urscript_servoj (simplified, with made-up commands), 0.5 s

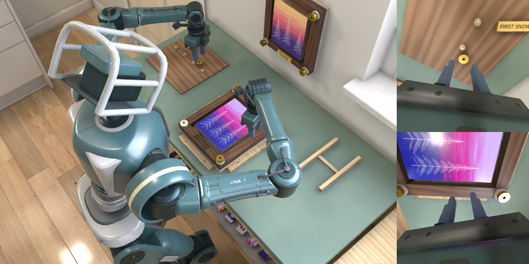R joints 84 22 -84 94 -95 93 -42, 452 -44 83, -1 1 -100, 91 41 -1, 32. L joints 84 65 -88 89 89 -87 -40, 480 393 64, 0 -2 -100, 90 44 -1, 37. Torso joints 348. Base. Camera -62 -739 1261, 24 54 -81, 87 -49 -7
right: servoj([1.4622, 0.3800, -1.4713, 1.6480, -1.6534, 1.6308, -0.7285])
right: rq_move(182)
left: servoj([1.4686, 1.1343, -1.5303, 1.5561, 1.5449, -1.5112, -0.6934])
left: rq_move(168)
set_torso([0.348])
set_base([0.000, 0.000, 0.0000])

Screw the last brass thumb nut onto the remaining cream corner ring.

right: servoj([1.4955, 0.2774, -1.4959, 1.3676, -1.6459, 1.6009, -1.9316])
left: servoj([1.4297, 1.1314, -1.5387, 1.5430, 1.5317, -1.4680, -0.6705])
set_base([0.000, 0.000, 0.0001])
